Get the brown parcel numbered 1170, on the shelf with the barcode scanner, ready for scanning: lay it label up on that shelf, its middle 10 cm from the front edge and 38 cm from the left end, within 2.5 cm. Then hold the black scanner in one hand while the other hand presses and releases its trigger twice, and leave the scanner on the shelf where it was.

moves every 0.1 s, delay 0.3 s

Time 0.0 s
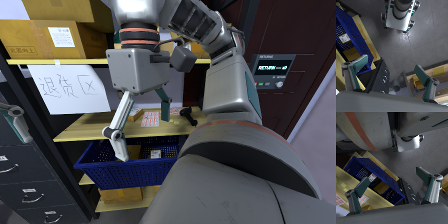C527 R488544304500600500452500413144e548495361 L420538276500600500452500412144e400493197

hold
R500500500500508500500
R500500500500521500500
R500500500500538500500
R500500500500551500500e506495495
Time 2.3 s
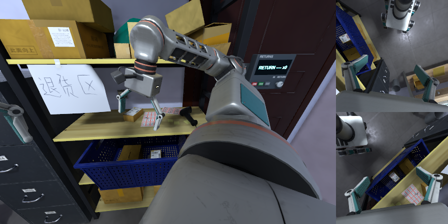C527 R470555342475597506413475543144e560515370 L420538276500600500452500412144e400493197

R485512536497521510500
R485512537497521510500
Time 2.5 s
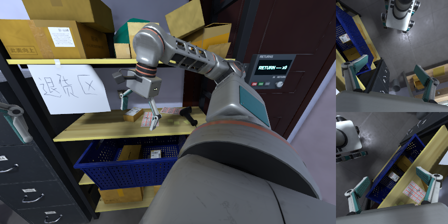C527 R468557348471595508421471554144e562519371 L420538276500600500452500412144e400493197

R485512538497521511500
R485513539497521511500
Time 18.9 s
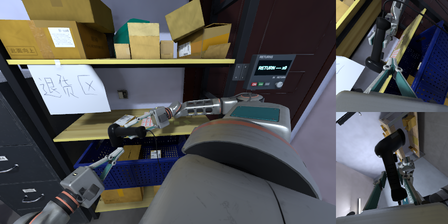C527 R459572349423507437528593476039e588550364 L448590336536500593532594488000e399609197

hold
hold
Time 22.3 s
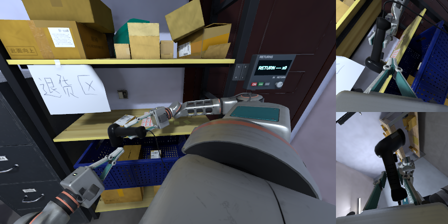C527 R459572349423507437527593477039e588550364 L448591336536500593532594488000e399609197

hold
hold
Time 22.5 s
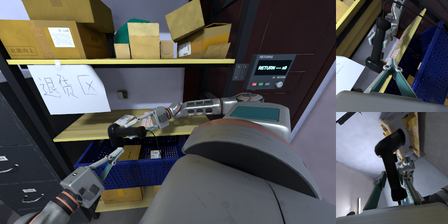C527 R459572349423507437527593477039e588550364 L448591336536500593532594488000e399609197

hold
hold
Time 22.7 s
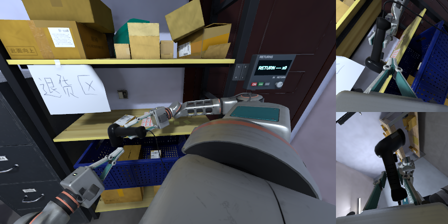C527 R459572349423507437527593477039e588550364 L448591336536500593532594488000e399609197

hold
hold
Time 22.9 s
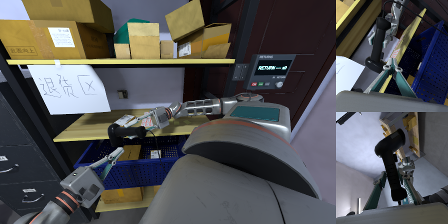C527 R459572349423507437527593477039e588550364 L448591336536500593532594488000e399609197

hold
hold
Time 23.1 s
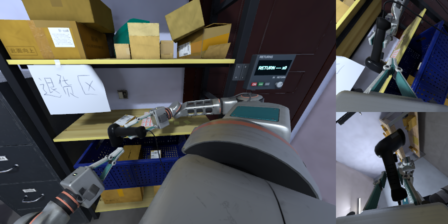C527 R459572349423507437527593477039e588550364 L448591336536500593532594488000e399609197

L501499504
L503498509
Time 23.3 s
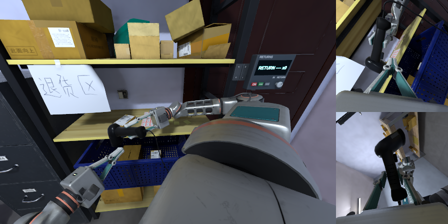C527 R459572349423507437527593477039e588550364 L448591336536500593532594488000e399609197

L506496518
L508495525
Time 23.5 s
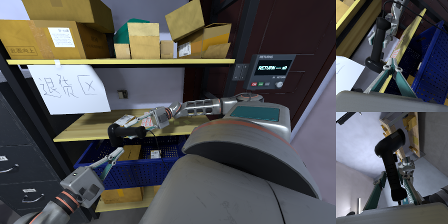C527 R459572349423507437527593477039e588550364 L448591336536500593532594488000e399609197

L508492527
L505489525
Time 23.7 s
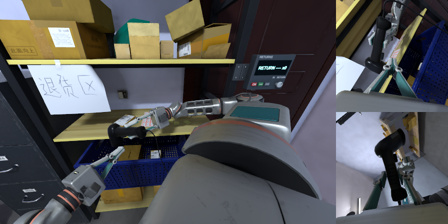C527 R459572349423507437527593477039e588550364 L448590338536500593532594488000e399608198

L501485518
L496481512
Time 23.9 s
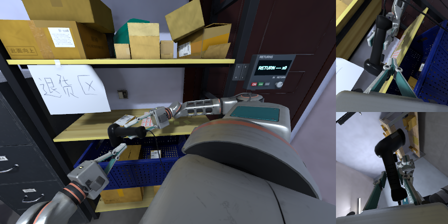C527 R459572349423507437527593477039e588550364 L450589343536500593532594488000e400607202

L494480506
L493479504
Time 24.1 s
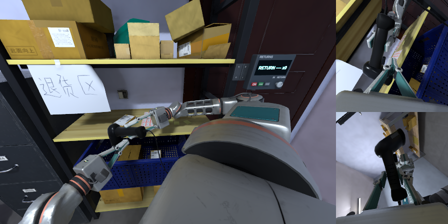C527 R459572349423507437527593477039e588550364 L451587347536500593532594488000e402605206

L493481503
L494482503
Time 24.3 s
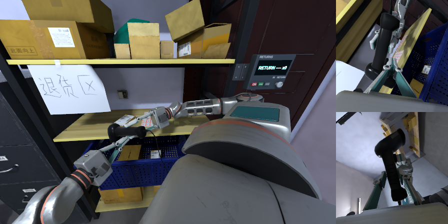C527 R459572349423507437527593477039e588550364 L451585348536500593532594487000e401603209

L495485502
hold
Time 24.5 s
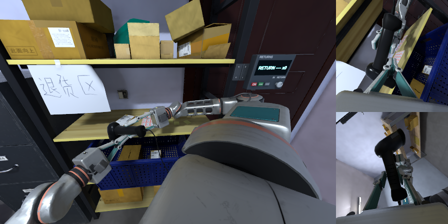C527 R459571349422505437525594477039e588550364 L450583349537502593532594486000e400601210

hold
L497492501
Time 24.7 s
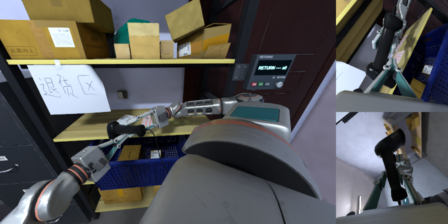C527 R459570349422504437523594477039e588551364 L449582349537502593531594485000e399599210

L499497500
L502506499
L505513498
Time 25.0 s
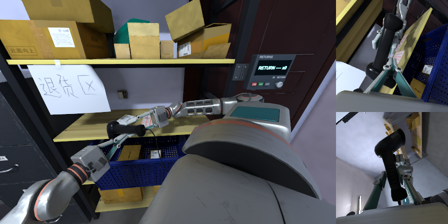C527 R459570349422504437523595477039e588551364 L449582349537503593531594485000e399599210

L505515498
L505513499
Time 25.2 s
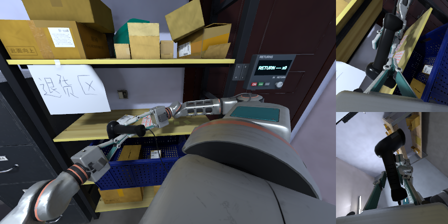C527 R459570349422504437523594477039e588551364 L449582349537502593531594485000e399599210

L501503500
L498493501
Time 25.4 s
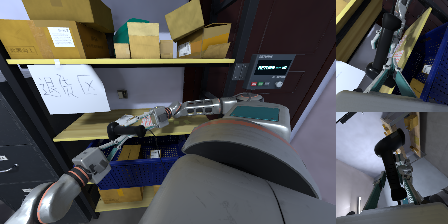C527 R459572349423506437526594477039e588550364 L450584349536501593531594487000e401602210

L494483502
L493479503
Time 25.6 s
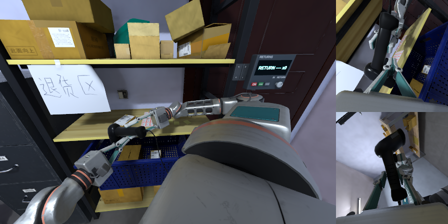C527 R459572349423507437527593477039e588550364 L451586349536500593532594487000e402604209

L493478503
L493480502
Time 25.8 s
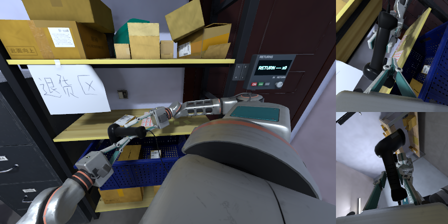C527 R459572349423507437527593477039e588550364 L451586349536500593532594488000e402604209

hold
hold
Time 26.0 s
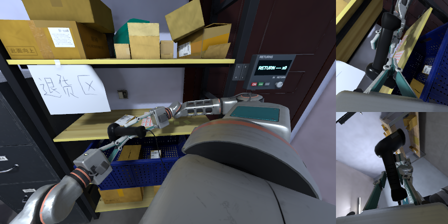C527 R459571349423506437526594477039e588550364 L450584349536501593532594487000e401602210

L496487501
hold
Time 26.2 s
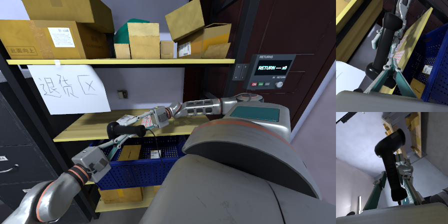C527 R459570349422504437524594477039e588551364 L449582349537502593531594486000e400600210

hold
L498492501
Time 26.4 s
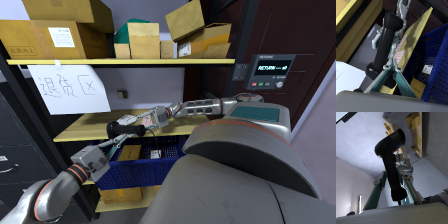C527 R459570349422503437523594477039e588551364 L449582349537503593531594485000e399599210

L500498500
L502508497
R503507499 L504516492
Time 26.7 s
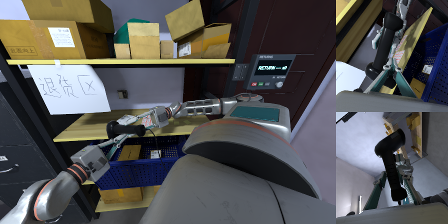C527 R459570349422503437523595477039e588551364 L449581349537503593531594485000e399599210

R504505502501500496500e503503498 L501520481
R507503507503502496500 L496520469
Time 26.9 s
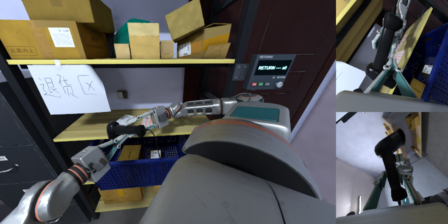C527 R459570349422504437524594477039e588551364 L449582349537502593531594485000e400600210

R512500514507503496500 L489516456
R518501519510505494500 L485511449500500500534
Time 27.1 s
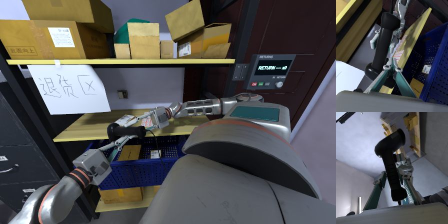C527 R459572349423506436527593476039e588550364 L450585348536501593531594487000e401602209

R524502527513507492500 L482506448
R529502532516508490500 L483503452500501500540
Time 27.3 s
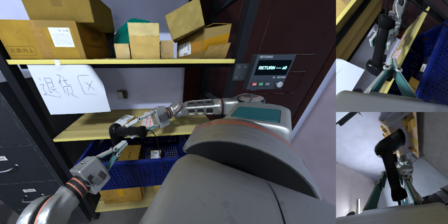C527 R461572350422509438529593478039e589551363 L449589342536500593532594488000e401606204

R533503536517509489500 L485501458500501500540
R534504537518509488500 L487500464500501500540
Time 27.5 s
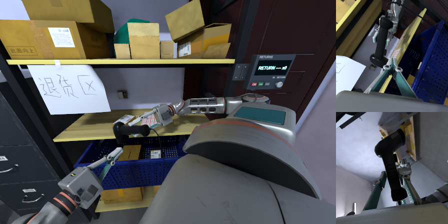C527 R464573354421516441532593483039e591550361 L446590333535500594532594488000e399609196

R535505537518509488500 L488500468500501500540
R536505536519509487500e516483478 L489500471500501500540
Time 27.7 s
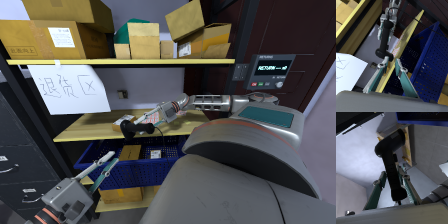C527 R469573359419526447537593490039e595548357 L443591325535500593532594488037e396610188

R537506536518508487500e515484479 L491500477500500500540
R537507535518508487500e512482480 L494500483500500500540
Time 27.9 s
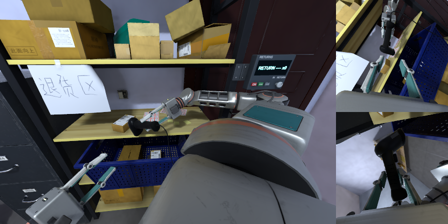C527 R475574366419537455543590498039e599546353 L441591319536500593532594487067e394609181

R537507535518507487500e511482481 L497499491500500500536
R537509536518508486500e509481482
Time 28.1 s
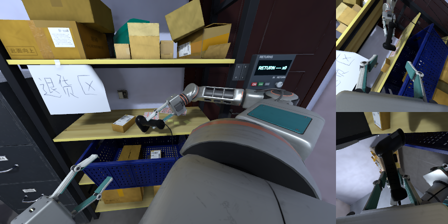C527 R480575371420545461548588503039e602542349 L440591315536500593532594487095e391608175

R537509535518507485500
R537510535518507485500
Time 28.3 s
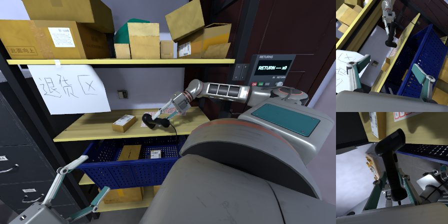C527 R486576377422555471555583510039e605540346 L438590312536500593532594487133e390607172

R538510535518507485500
R537511535518507485500
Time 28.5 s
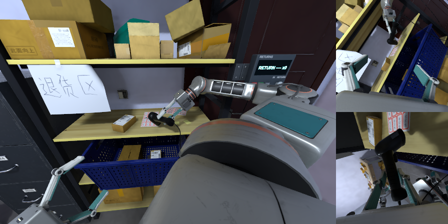C527 R494577384427566483564575517039e607536342 L438590311536501593532594487144e390607171

R537511535517506484500
R537512534517506484500
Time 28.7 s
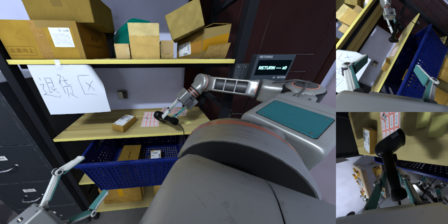C527 R500579390433574493571567522039e607533340 L438590311536501593532594487144e390606171

R537513535517506484500e498480490
R537513534517506484500e497481492
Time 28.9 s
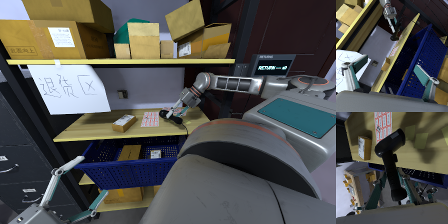C527 R505581395438578501576560524039e608529337 L438590311536501593532594487144e390606171

R537513535517505483500e495481495
R536513535517505483500
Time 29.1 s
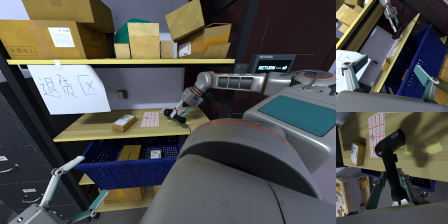C527 R513584402448584514584547527039e608524335 L438590311536501593532594487144e390606171

R535515535516505483500
R534516533516505484500
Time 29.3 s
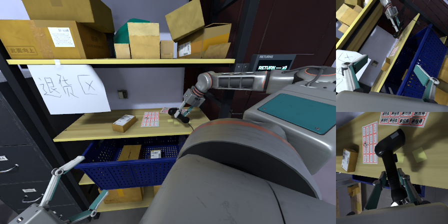C527 R520586408457587524589536529039e607521334 L438590311536501593532594487144e390607171

R530519531514505486500
R525522527511504488500
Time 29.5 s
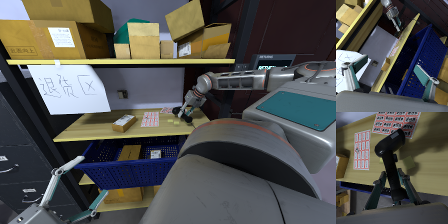C527 R526588414467588534593524529039e606518333 L438590311536501593532594487144e390606171

R518524520507503492500
R512523515505501495500
